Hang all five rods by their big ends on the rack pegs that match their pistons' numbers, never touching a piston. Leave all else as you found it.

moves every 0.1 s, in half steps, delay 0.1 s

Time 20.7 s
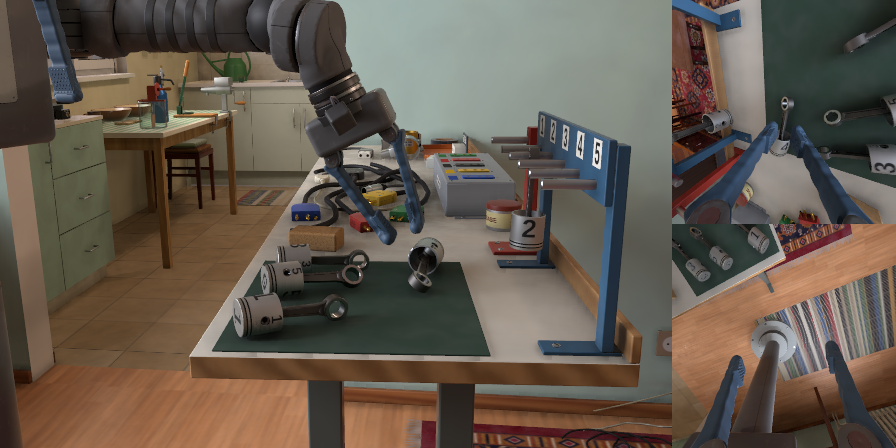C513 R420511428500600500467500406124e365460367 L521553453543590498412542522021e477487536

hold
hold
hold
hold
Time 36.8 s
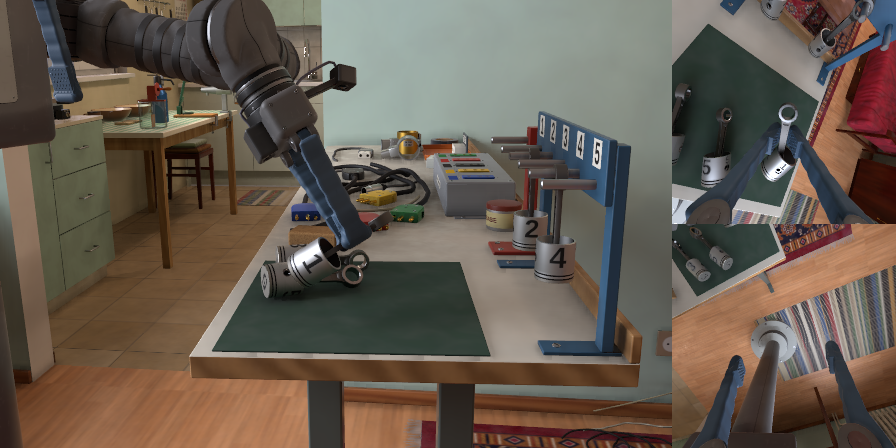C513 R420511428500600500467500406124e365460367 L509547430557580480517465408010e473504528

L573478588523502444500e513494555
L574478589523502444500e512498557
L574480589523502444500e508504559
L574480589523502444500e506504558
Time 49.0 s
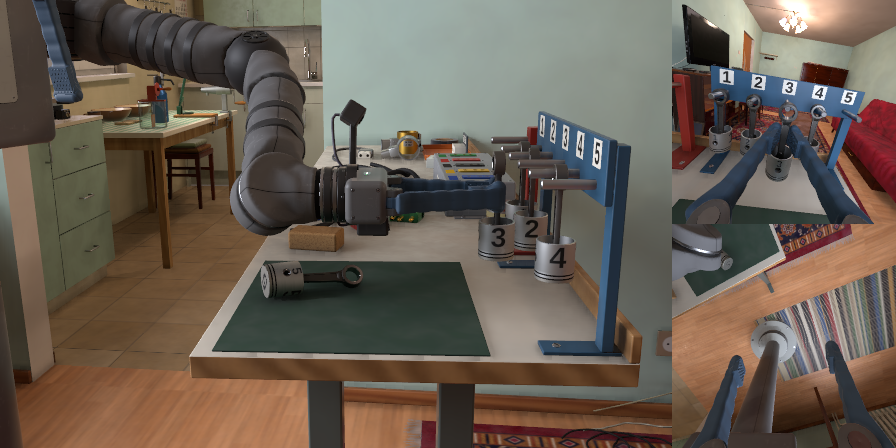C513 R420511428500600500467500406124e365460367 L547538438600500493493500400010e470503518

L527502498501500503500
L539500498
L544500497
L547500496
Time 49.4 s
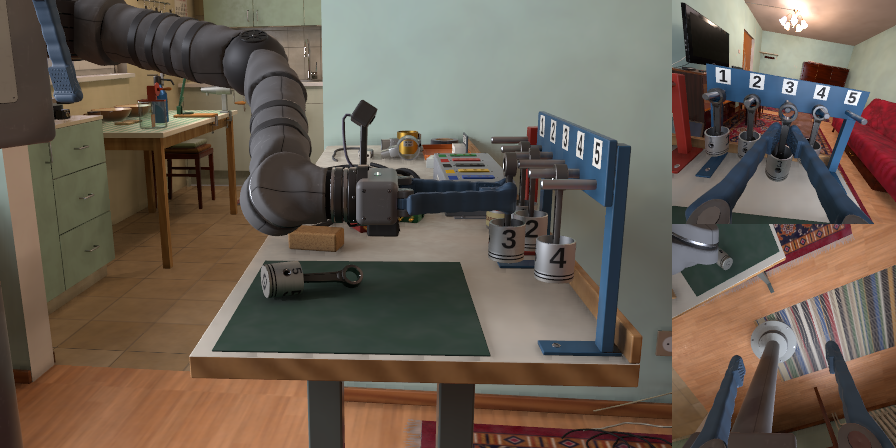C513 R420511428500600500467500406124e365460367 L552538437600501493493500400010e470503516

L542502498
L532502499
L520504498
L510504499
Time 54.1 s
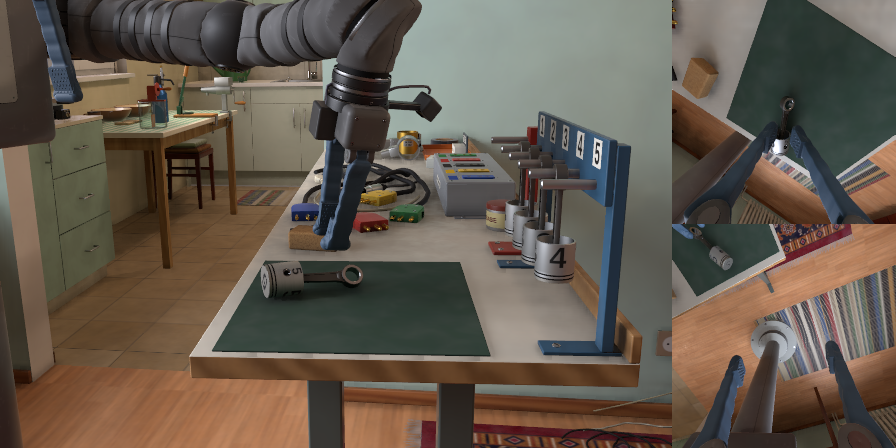C513 R420511428500600500467500406124e365460367 L498553445481597518527523406021e465493503

L490552508508500503500
L487564513508500503500
L486562519506500501500
L486548522
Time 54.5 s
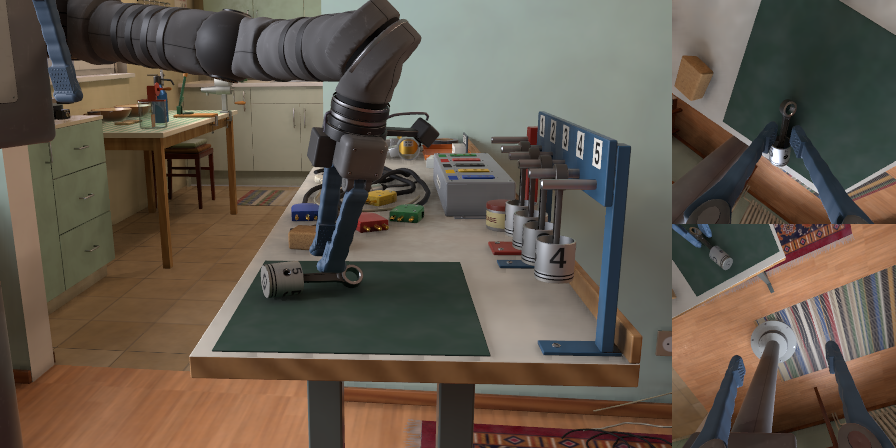C513 R420511428500600500467500406124e365460367 L496562447479595522526527407021e463498502

L488530523
L492514521
L493508515
hold
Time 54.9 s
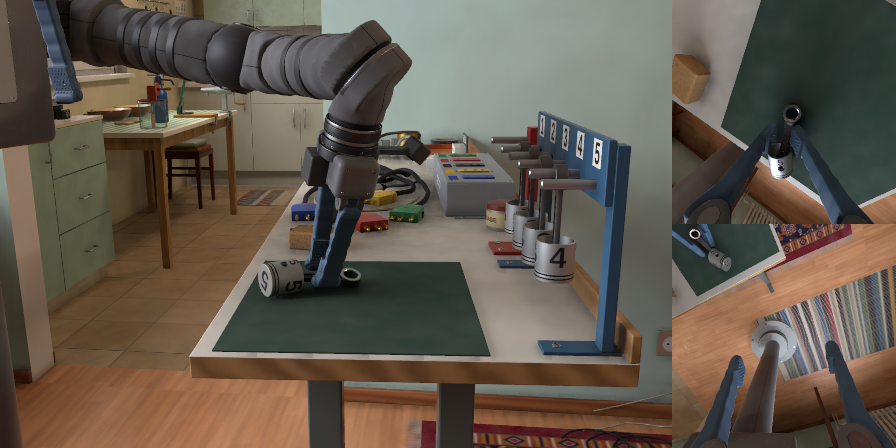C513 R420511428500600500467500406124e365460367 L495565450480595522527527407021e466501508

hold
hold
hold
hold
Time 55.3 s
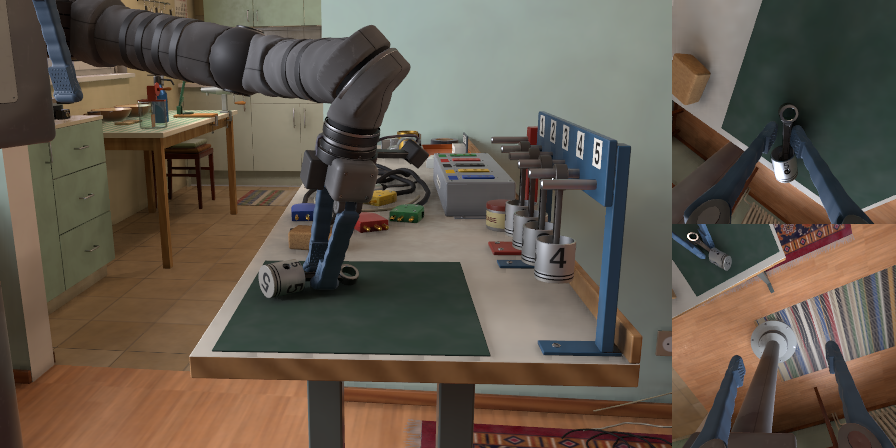C513 R420511428500600500467500406124e365460367 L495566451479595522527527408021e466502508

hold
L502498501500500500479
hold
hold
L500500500
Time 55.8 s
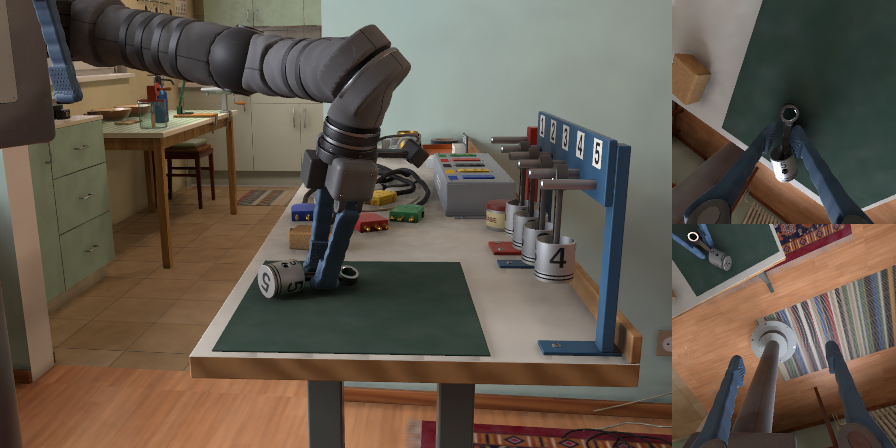C513 R420511428500600500467500406124e365460367 L495566451479595522527527408016e467502508

hold
hold
hold
hold
L500486500
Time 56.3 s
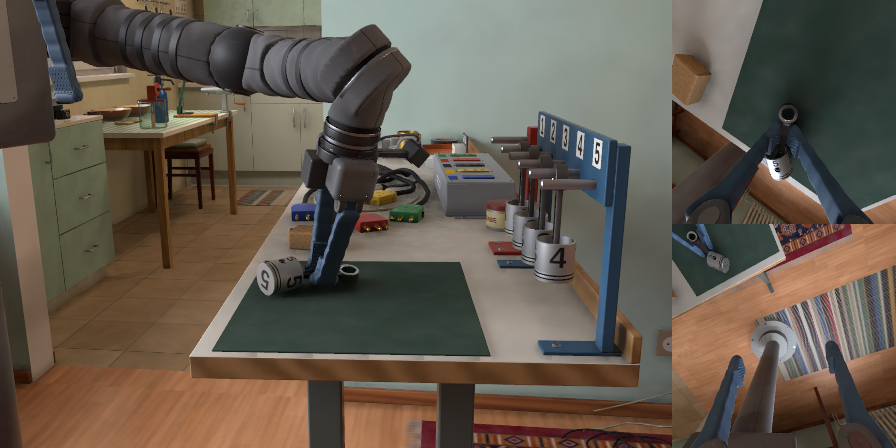C513 R420511428500600500467500406124e365460367 L495566451479595522527527408010e466502508

L501470498501500498500
L505450496499504490500
L511438490500508481500
L520436479500512467500
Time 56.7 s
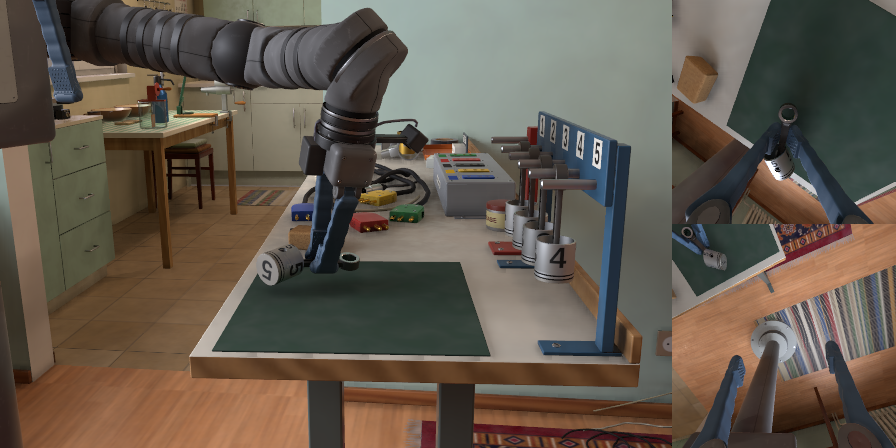C513 R420511428500600500467500406124e365460367 L495560450485596522526526407010e468498510

L530442471499516457500
L539452461497518448500
L545460455494520445500
L549466448496520443500e496492491
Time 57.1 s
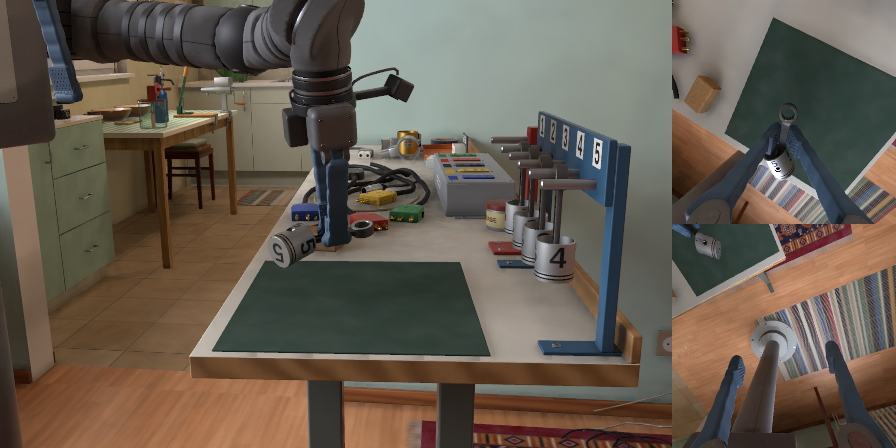C513 R420511428500600500467500406124e365460367 L501551444513597521523518404010e469494510

L552470443496522443500e494496487
L554474440494522442500
L557476439494522442500
L558480437494522442500
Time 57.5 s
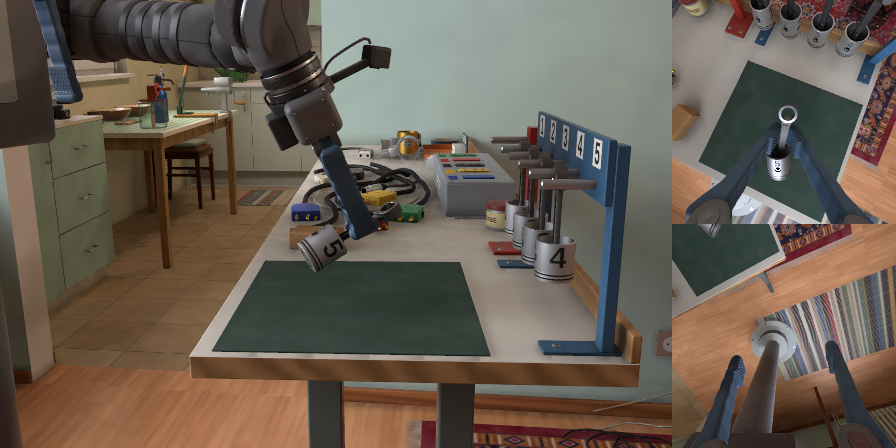C513 R420511428500600500467500406124e365460367 L510547435546587515516509402010e467494507

L558480437494522442500
L558482437492524441500
L558482437491526443500
L560484441491526443500
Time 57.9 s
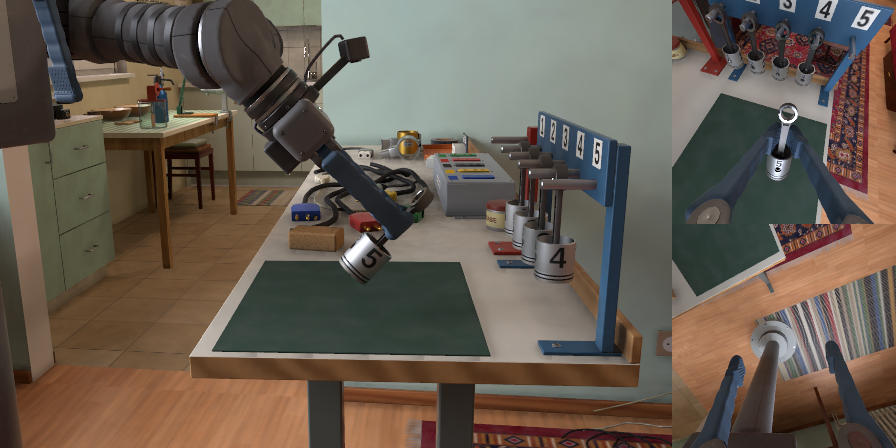C513 R420511428500600500467500406124e365460367 L520544424574567505505501400010e465496504

L562484442493526444500
L562484447493528444500
L562484449493528444500
L564484455493528444500e495512497
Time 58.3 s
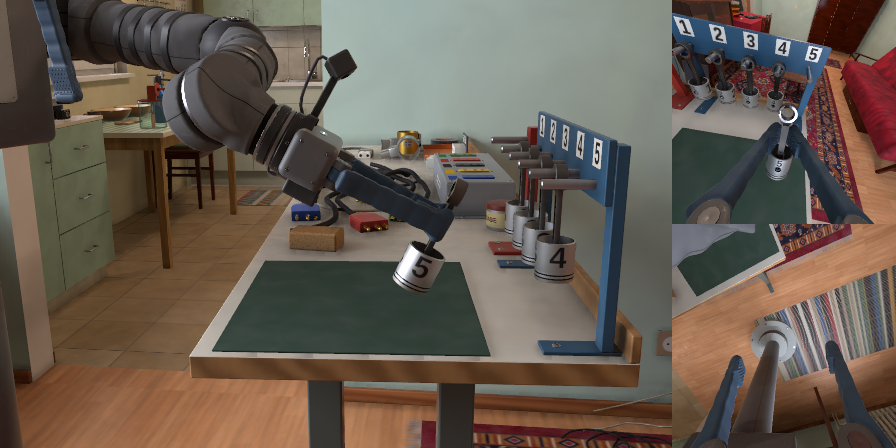C513 R420511428500600500467500406124e365460367 L530541415591540490490498400010e464499503

L564486458493528446500e493514493
L562488465495526452500e493514493
L557492477497522460500
L545496485497516475500
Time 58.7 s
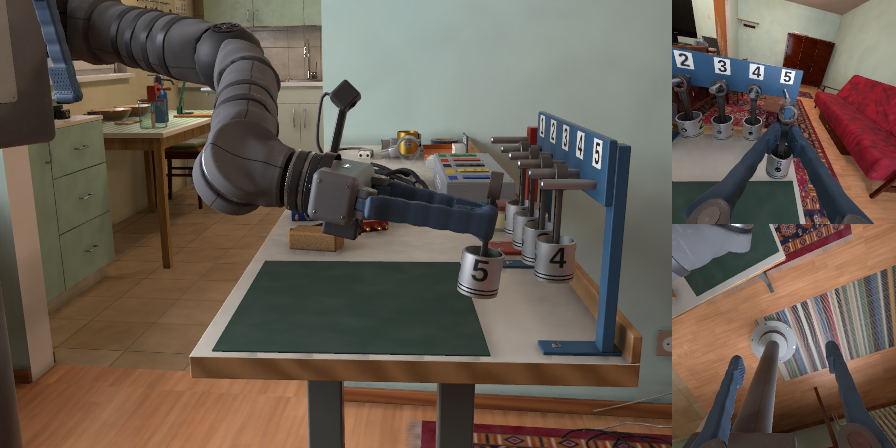C513 R420511428500600500467500406124e365460367 L541539409596513476476499403010e462502501

L530498493
hold
L509500501
hold
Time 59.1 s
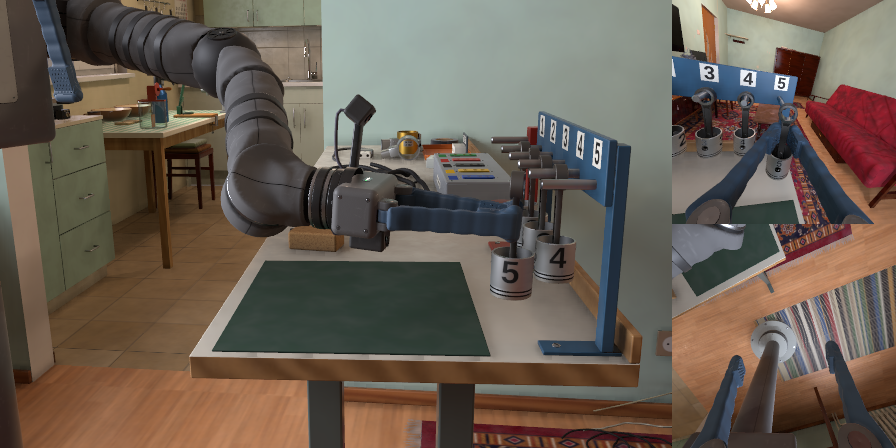C513 R420511428500600500467500406124e365460367 L544538407596507472472500404010e462503501

hold
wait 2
L506500501
L513500501501500498500
L524500499
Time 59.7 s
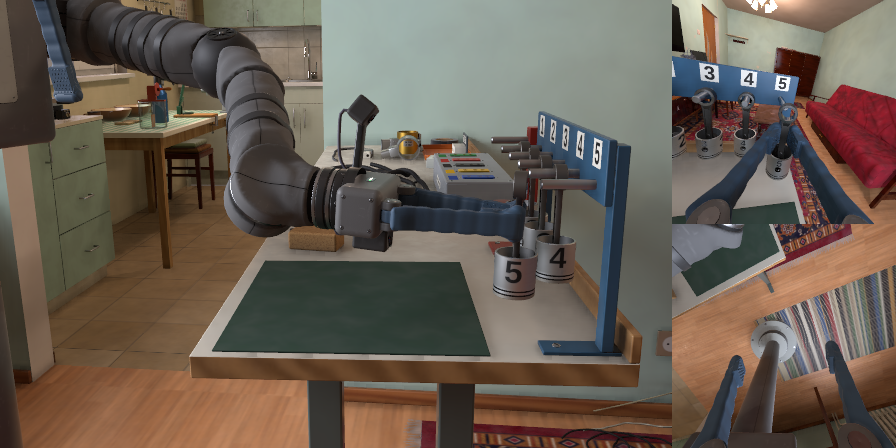C513 R420511428500600500467500406124e365460367 L546539408596507472472500404010e462503500

L534500498
L540498497
L542498498
L539500498
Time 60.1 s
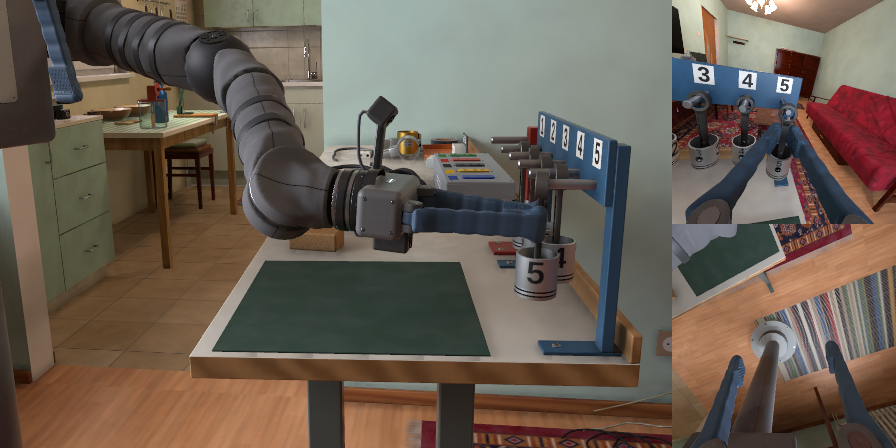C513 R420511428500600500467500406124e365460367 L552539407596507472472500404010e459504497

L534500498
L523502498
L512502500
L504502500
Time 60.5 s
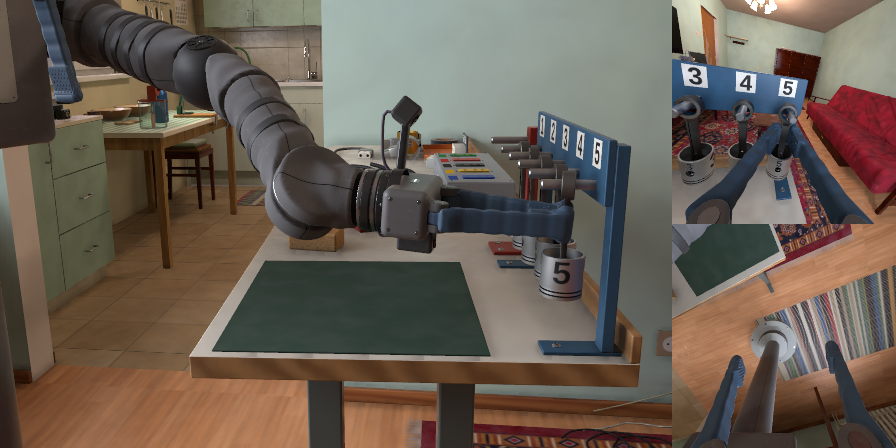C513 R420511428500600500467500406124e365460367 L556539407596507472472500404010e456506494

hold
hold
hold
L500500500500500500520
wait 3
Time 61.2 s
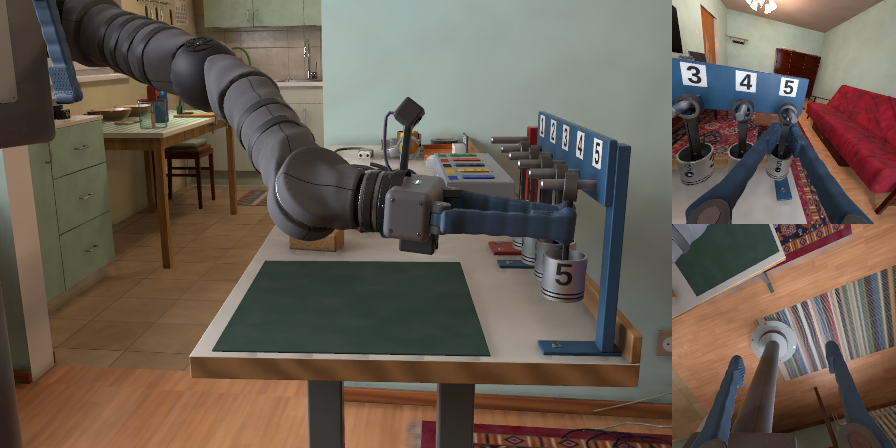C513 R420511428500600500467500406124e365460367 L557539407596507472472500404010e456506494

hold
hold
L497500501
L487500501
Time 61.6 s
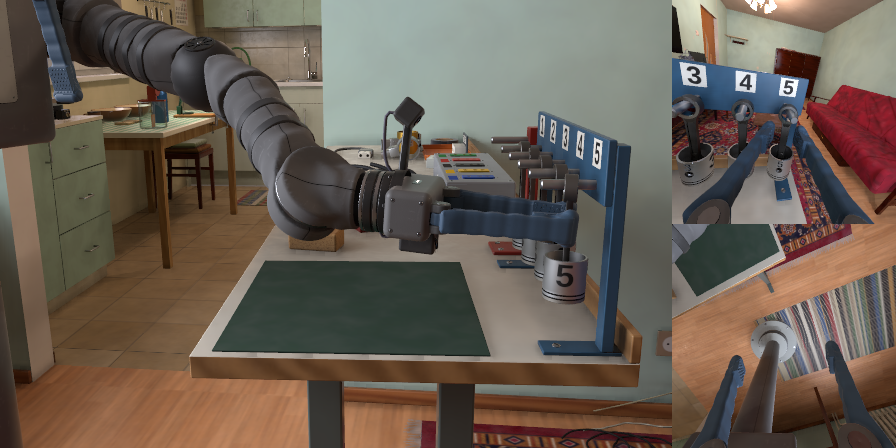C513 R420511428500600500467500406124e365460367 L557539407596507472472500404030e456506494

L470500503
L441498503
L417492505e536478544
L400480506e535476546
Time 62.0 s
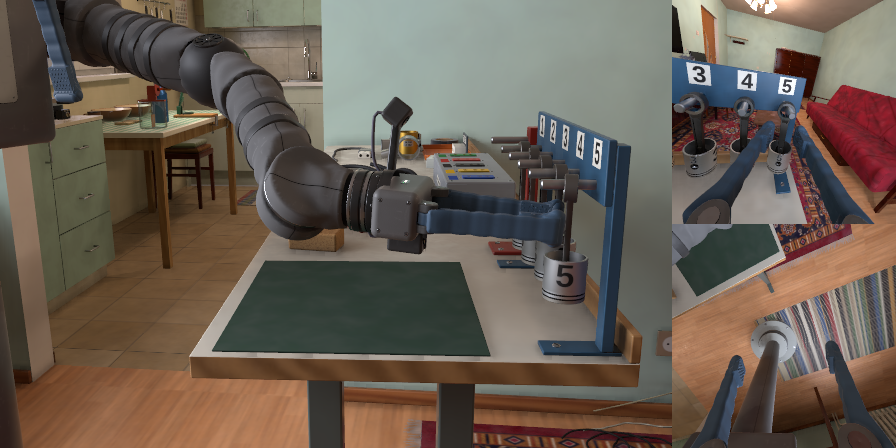C513 R420511428500600500467500406124e365460367 L550539407596507472472500404030e461504499

L397472506e529480540
L413474507e520488529
L439480504
L466488502
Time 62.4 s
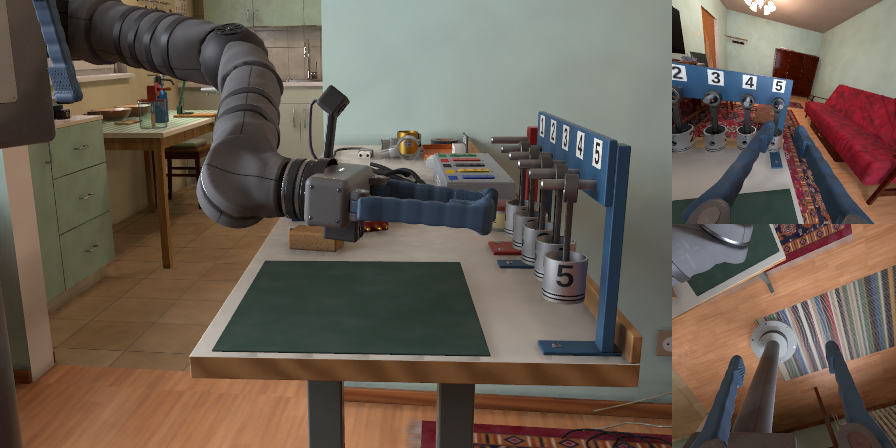C513 R420511428500600500467500406124e365460367 L535535409596507472472500404030e465501505

hold
hold
hold
hold
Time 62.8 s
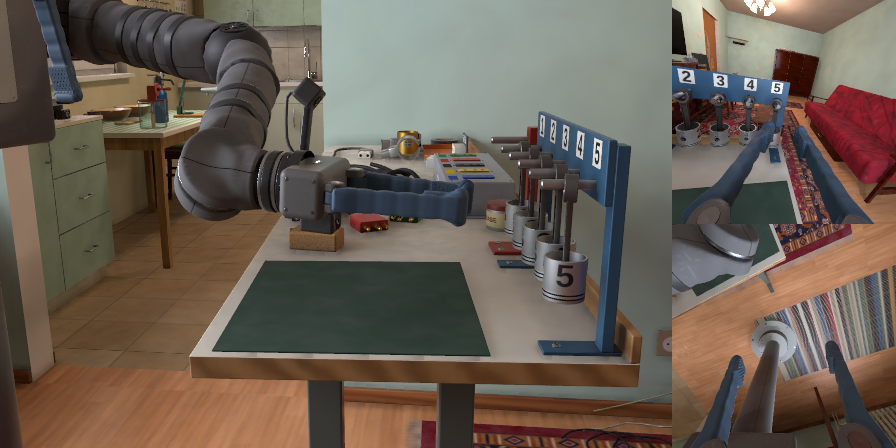C513 R420511428500600500467500406124e365460367 L532534409596507472472500404030e465501505

hold
hold
hold
hold
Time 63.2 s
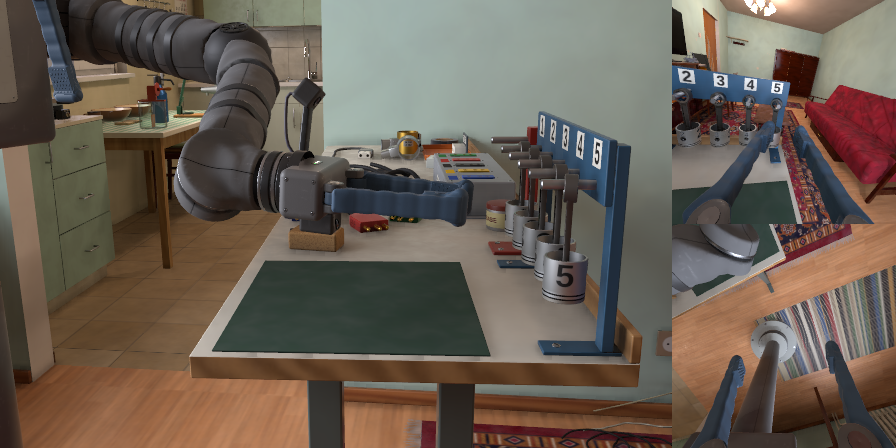C513 R420511428500600500467500406124e365460367 L532534409596507472472500404030e465501505

hold
hold
hold
hold
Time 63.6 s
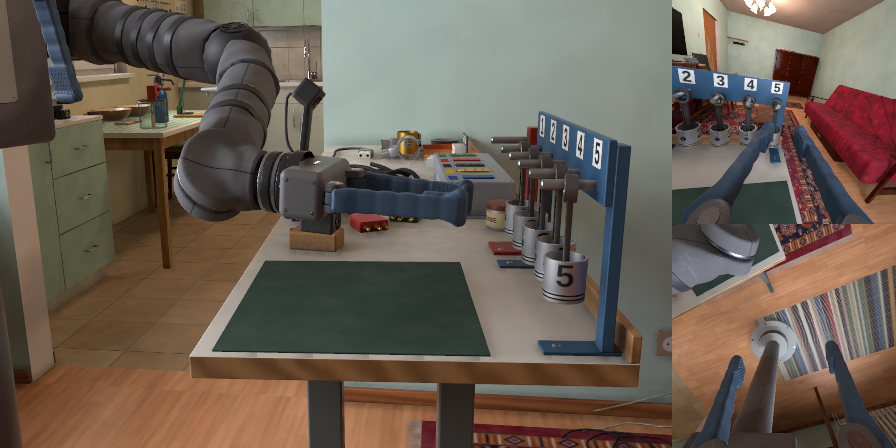C513 R420511428500600500467500406124e365460367 L532534409596507472472500404030e465501505

done
